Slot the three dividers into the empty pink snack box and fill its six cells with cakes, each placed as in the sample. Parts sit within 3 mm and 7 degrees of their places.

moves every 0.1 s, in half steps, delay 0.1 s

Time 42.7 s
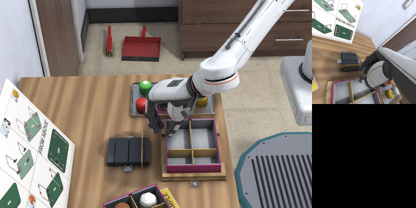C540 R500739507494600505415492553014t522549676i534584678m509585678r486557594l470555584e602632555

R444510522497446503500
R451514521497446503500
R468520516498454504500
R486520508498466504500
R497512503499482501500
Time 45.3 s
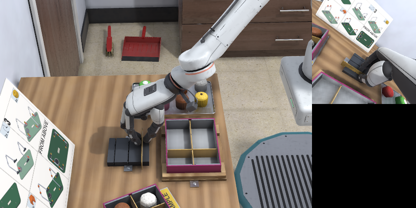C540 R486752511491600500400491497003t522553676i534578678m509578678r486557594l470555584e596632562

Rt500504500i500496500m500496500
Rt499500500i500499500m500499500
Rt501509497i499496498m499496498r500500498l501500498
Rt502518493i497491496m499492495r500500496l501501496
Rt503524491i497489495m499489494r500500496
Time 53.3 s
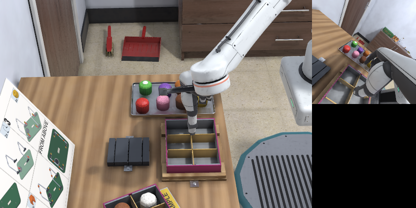C540 R518741528498600507488493599068t522506677i522629678m508561605r486557594l470555585e599635552

R432498609497492503500t500511500i500488500
R432500609497492503500t500508499i499488497
R432502609498492504500t500508493i500488489
R432504609498492504500t500509486i501488481
R435508604498492504500t500507486i502491482
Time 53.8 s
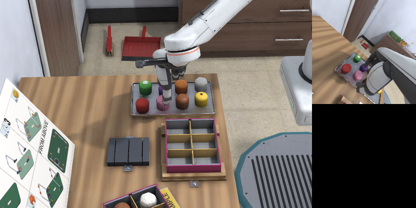C540 R499742556497600503480496598040t522523673i522608671m508561605r486557594l470555585e595632565

R441512595498492504500t500502493i501497491
R456516573498492504500t502505490i501498496
R471518548500492503500t501505493i500499499
R485520525500494503500t501504495i500499499
R494514511501496504500t500501499
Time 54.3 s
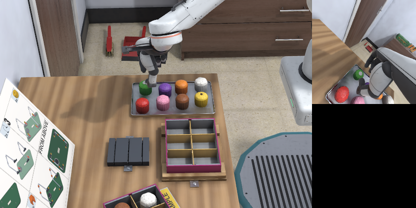C540 R486747576496600500473499596027t523532656i523601656m508561605r486557594l470555585e590633572

R501506504t501500499
Rt500500499
Rt500500499
hold
R501504501
R501510501
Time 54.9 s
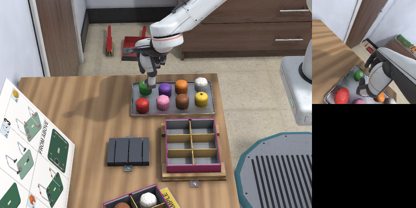C540 R486748576495600501472498596027t523532655i523601656m508561605r486557594l470555585e589633573

R501518501
R501524501
R503522503
R501518501
R501510501
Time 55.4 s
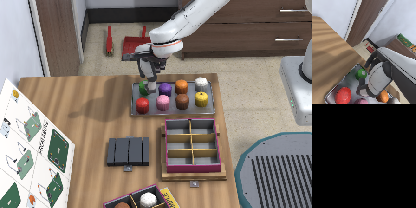C540 R486754577495600501472498596027t523532655i523601656m508561605r486557594l470555585e587635572

hold
R503498500
hold
R501498501
Rt501507500i501495500
hold
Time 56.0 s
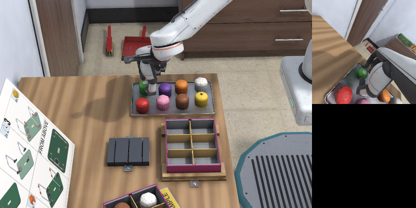C540 R486755576495600501472498596027t523532655i523601656m508561605r486557594l470555585e586635572

Ri501495500
Rt500503500i500495500
Rt500499500i500499500
Rt500499499i500498499m500500499r500500499l500500499
Rt500501498i501497498m500500496r500500496l501500496
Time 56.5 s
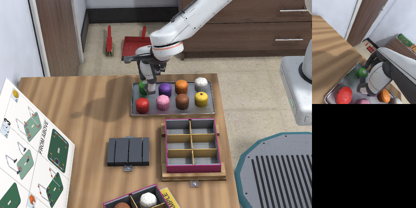C540 R486755577495600501472498596019t524538655i524595657m508561605r486557594l470555585e586635572

Rm501500495
R501496501t500504499i500496499m501500495r500500496l501501496
R501492501m500500495r500500496l501501496
R501488501m500500496r500500496
R501484501m500500496r500501496l500501497
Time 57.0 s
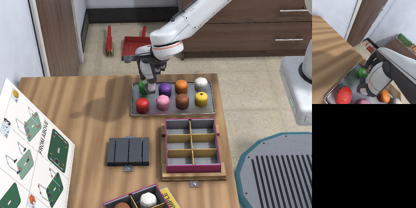C540 R486754577495600501472498596019t524537654i524595656m509561598r486557588l470556579e587635572

R501478501m500500496r500501496l500501497
R503468500
R505460490500496500500m500501497r500501497l500501498
R511452474500494500500
R519452447500488500500m500502498r499502499l500501499
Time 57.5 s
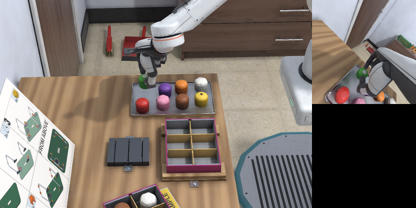C540 R487747575494600501470498595019t524537654i524595656m509562592r486558583l470558575e590633573

R527460415500480500500
R534474392500476500500r499502499
R537482384500474500500
R538488385500474500500
R538490385499472499500
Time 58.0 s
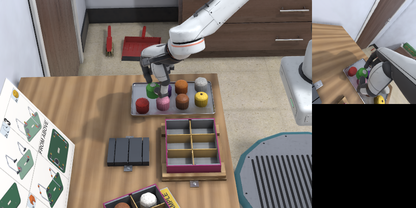C540 R494738549494600501452496588020t524537654i524595656m509564591r486560582l469559574e599629568

R538494383499472499500
R536496385499474499500
R536498382499474499500
R537500384499474501500
R535502388499472501500
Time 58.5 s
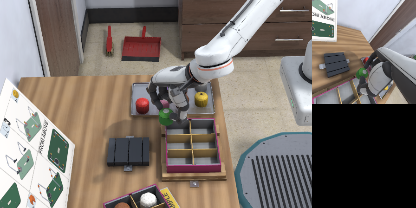C540 R504738517494600500432496573020t524537654i524595656m509564591r485560582l469559574e604629559

R534504398497472500500
R529508413497474500500
R521510434497474500500
R513512458497476500500
R508516479497480500500
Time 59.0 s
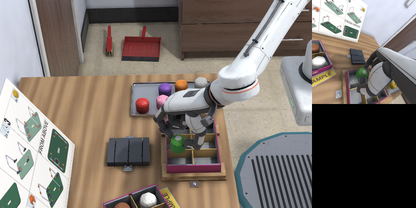C540 R512740493494600499416495554020t524537654i524595656m509564591r485560582l469559574e606632551

R505514493497488500500
hold
R501498501
hold
hold
R500506503
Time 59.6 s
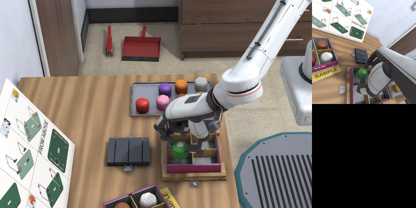C540 R513742490494600498412496548020t524537654i524595656m509564591r485560582l469559574e607631551

R500514503
R501522501
R503524503
R503524503
R501524501
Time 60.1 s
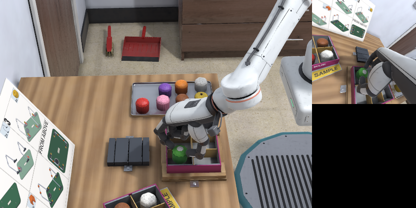C540 R513747491494600498412496548020t524537654i524595656m509564591r485560582l469559574e606633550

R501520501
R501512501
R501504501
hold
hold
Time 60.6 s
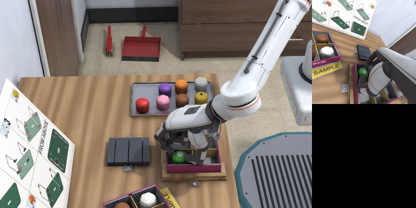C540 R513752491494600498412496548020t524537654i524595656m509564591r485560582l469559574e604634548

hold
R501498501t500502499i500498499
Rt501500500i500499500
R501500501t500499500i500501500
Rt500498500i500502500
Rt499497500i499503500m500500501r500500501l500500501
Rt499498500m500499507r500500504l500500503
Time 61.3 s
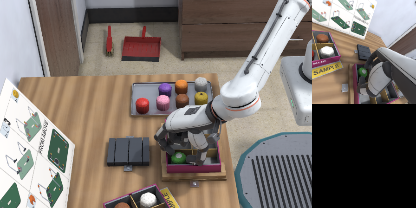C540 R513752490494600497412496548022t524536654i524596656m509564591r485560582l469559574e604634548

R500496503i500502500r500500505l500500504
R501490501t499496501i499504500m500499506r500499503l500499502
R503482503t500497500i500503500m500499504r500500503l500500502
R504472510500504500500t500498500l500499502
R506468521500510500500m500500504r500500503
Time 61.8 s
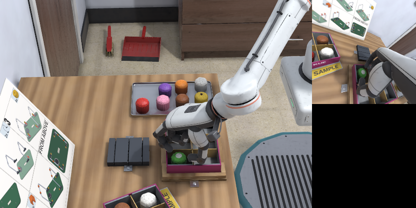C540 R513750491494600497412496548027t523532655i523601657m509562600r486559587l468558578e605634549

R514472547500516500500m500500504r500500503l501500502
R524478579500522500500m500500504r500500503l501500502
R530486603500524500500r500500503l501500502
R533490612500524497500r500499502l500499502
R534496619500524497500m500500501
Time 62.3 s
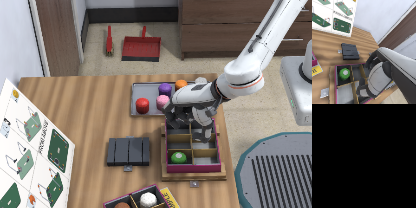C540 R518744510493600498422496563028t523532655i524601657m509562605r486559591l469557582e610628557

R532498617501524499500r500499501l501499501
R532498617501524499500r500499501l501499501
R532500617501524499500r500499501l501499501
R532502617501526499500r500499501l501499501
R533506612503526497500
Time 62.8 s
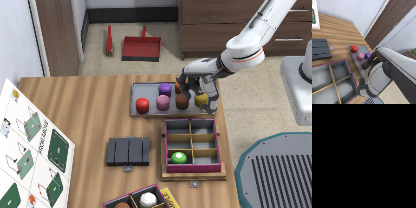C540 R527744541494600498438498579028t523532655i524601657m509562605r486557593l469556584e619621572

R526508590503524497500
R520510569501524499500l500500501
R511514541503522500500
R506516524503518500500
R501512510
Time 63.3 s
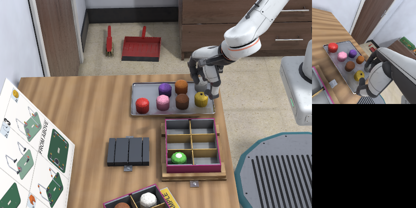C540 R532747560494600499456498590028t523532655i524601657m509562605r486557594l470555585e623619578

hold
hold
hold
R503506500
R503516500500502500500
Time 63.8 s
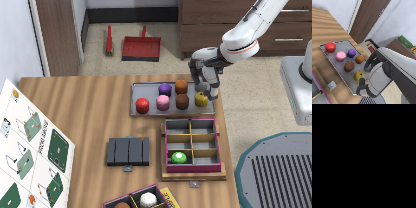C540 R532748561494600500459498591028t523532655i524601657m509562605r486557594l470555585e621620577

R501524501
R500526503
R501520501
R501514501
R500506500
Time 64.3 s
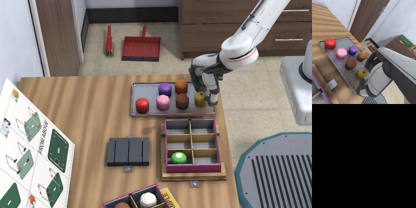C540 R532754561494600500459498591028t523532655i524601657m509562605r486557594l470555585e617621575

hold
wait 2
R501500501t501508500i501495500
hold
Ri500495500
Rt499498500i500495500
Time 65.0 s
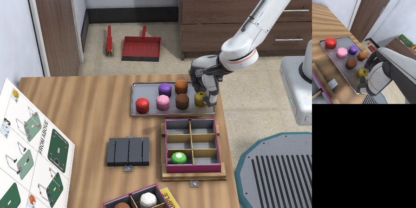C540 R532755561494600500459498591019t524538655i524596657m509562605r486557594l470555585e617621574

Rt500498499i500499499
Rt500501499i501497498m500500497r500500497l501500498
R500498503t500505499i500496498m500499495r500500496l501501496
R500494503i500496499r500500496
R501486501t500504499m500500495r500500496l501501496
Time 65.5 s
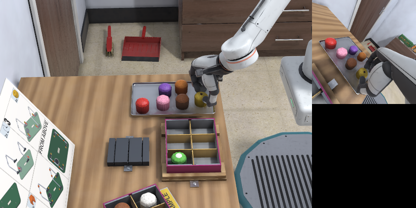C540 R532755561494600500459498591019t524537655i524595656m509561602r486557591l470556582e617621574

R501482501m500500495r500500496l501501497
R500474500r500501496l501501497
R501466501m500500496r500501496l500501497
R501454486499498499500
R500448459499492499500m500501497r500501497l500501497
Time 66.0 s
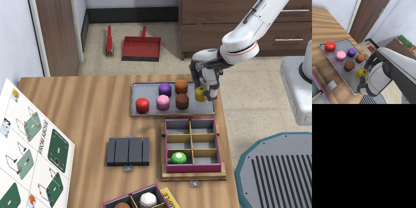C540 R532748561494600500459498591019t524537655i524595656m509561595r486558585l470558577e620620577

R499452428500486497500
R498462398499480499500m500502498r499502498l500501498
R498478380499478499500
R498488374499478499500
R496494370496476498500
